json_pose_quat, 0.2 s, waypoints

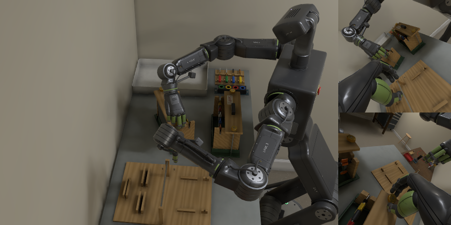R 428 181 174, 0 0 -100, -65 76 1, 23, tips 15 26 124, 23 65 125, 6 63 125, -10 41 65, -21 39 60. L 340 408 244, 0 1 -100, -20 98 1, 31, tips 15 -24 124, 23 -70 125, 6 -69 125, -10 -40 66, -21 -39 59. Base. Camera -61 1376 1390, 30 -68 -67, -92 -40 -1
{"right": {"position": [0.428, 0.181, 0.174], "rotation": [0.001, 0.347, -0.938, -0.003], "gripper": 0.023, "thumb": [0.015, 0.026, 0.124], "index": [0.023, 0.065, 0.125], "middle": [0.006, 0.063, 0.125], "ring": [-0.010, 0.041, 0.065], "little": [-0.021, 0.039, 0.060]}, "left": {"position": [0.340, 0.408, 0.244], "rotation": [0.001, -0.099, 0.995, 0.003], "gripper": 0.031, "thumb": [0.015, -0.024, 0.124], "index": [0.023, -0.070, 0.125], "middle": [0.006, -0.069, 0.125], "ring": [-0.010, -0.040, 0.066], "little": [-0.021, -0.039, 0.059]}, "base": [0.000, 0.000, 0.000]}

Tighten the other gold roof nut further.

{"right": {"position": [0.429, 0.181, 0.174], "gripper": 0.002, "thumb": [0.017, 0.051, 0.116], "index": [0.022, 0.052, 0.121], "middle": [0.006, 0.055, 0.120], "ring": [-0.010, 0.041, 0.062], "little": [-0.021, 0.039, 0.057]}, "left": {"little": [-0.021, -0.039, 0.058]}}
